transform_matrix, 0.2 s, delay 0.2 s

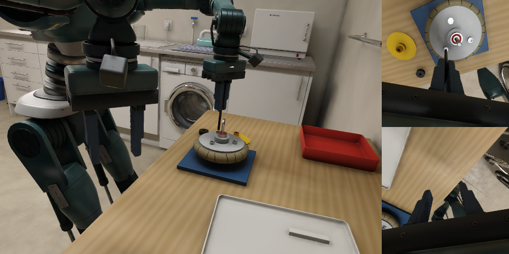R 307 -410 182, 0 0 -100, -77 -64 1, 49. L 436 -41 153, 0 -1 -100, -69 -73 1, 5. Base. Camera 463 -737 371, -14 91 -38, 98 17 6
right matrix: 0.636 -0.772 -0.004 0.307 -0.772 -0.636 -0.003 -0.410 -0.001 0.005 -1.000 0.182; gripper: 0.049
left matrix: 0.727 -0.687 -0.004 0.436 -0.687 -0.727 -0.007 -0.041 0.002 0.008 -1.000 0.153; gripper: 0.005
base: 0.000 0.000 0.000

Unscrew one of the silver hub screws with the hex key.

left matrix: 0.727 -0.686 -0.004 0.436 -0.686 -0.727 -0.007 -0.040 0.002 0.008 -1.000 0.145; gripper: 0.000
